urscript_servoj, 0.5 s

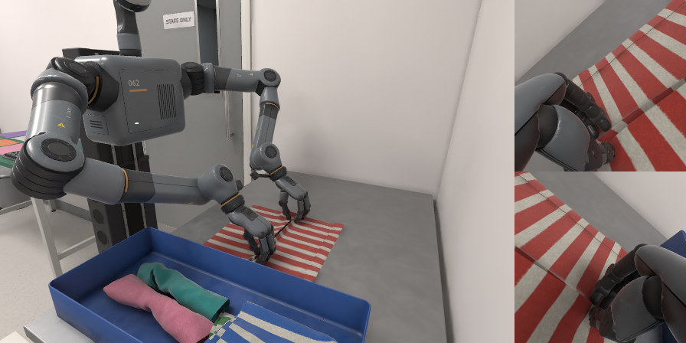R joints 48 47 -86 109 11 -66 96, 528 -65 815, 4 0 -100, 100 0 4, 2, tips 18 42 120, 25 60 123, 6 62 123, -14 61 121. L joints 74 62 -118 113 10 -47 116, 531 160 817, 3 -1 -100, -100 1 -3, 13, tips 17 -33 123, 25 -63 125, 6 -64 125, -14 -63 121. Torso joints 690. Base. Camera 834 -623 1260, -46 83 -32, 87 49 0
servoj([0.8383, 0.8258, -1.5044, 1.9002, 0.1849, -1.1538, 1.6738]) # right
rq_move(249) # right
set_thumb([0.018, 0.042, 0.120]) # right
set_index([0.025, 0.060, 0.123]) # right
set_middle([0.006, 0.062, 0.123]) # right
set_ring([-0.014, 0.061, 0.121]) # right
servoj([1.2854, 1.0841, -2.0573, 1.9739, 0.1794, -0.8263, 2.0223]) # left
rq_move(219) # left
set_thumb([0.017, -0.033, 0.123]) # left
set_index([0.025, -0.063, 0.125]) # left
set_middle([0.006, -0.064, 0.125]) # left
set_ring([-0.014, -0.063, 0.121]) # left
set_torso([0.690])
set_base([0.000, 0.000, 0.0000])

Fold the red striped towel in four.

servoj([0.8385, 0.8237, -1.5055, 1.8949, 0.1895, -1.1513, 1.6715]) # right
rq_move(255) # right
set_thumb([0.019, 0.054, 0.116]) # right
set_index([0.024, 0.051, 0.121]) # right
set_middle([0.006, 0.056, 0.122]) # right
set_ring([-0.014, 0.058, 0.121]) # right
servoj([1.2796, 1.0782, -2.0595, 1.9650, 0.1783, -0.8230, 2.0236]) # left
rq_move(255) # left
set_thumb([0.019, -0.055, 0.115]) # left
set_index([0.024, -0.050, 0.121]) # left
set_middle([0.006, -0.057, 0.122]) # left
set_ring([-0.013, -0.058, 0.121]) # left
set_base([0.000, 0.000, 0.0001])
